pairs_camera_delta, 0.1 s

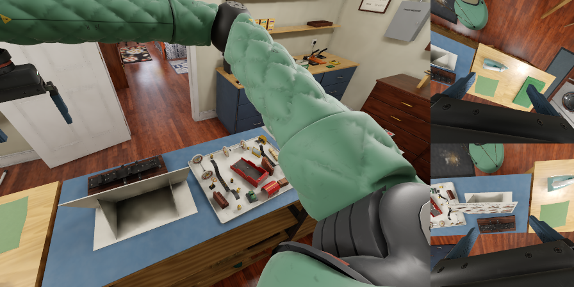R -398 -38 419, 0 75 66, -83 37 -42, 110. L -763 164 9, 0 75 66, -83 37 -42, 110. Base. Head -34 41. Camera 790, 1 -75 -66

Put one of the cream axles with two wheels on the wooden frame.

R: position x=+21 y=-3 z=+26 rotation rx=+0.0 ry=+0.3 rz=+0.1 | L: position x=+0 y=+0 z=+0 | base forward=+0 left=+0 turn_left=+0.0
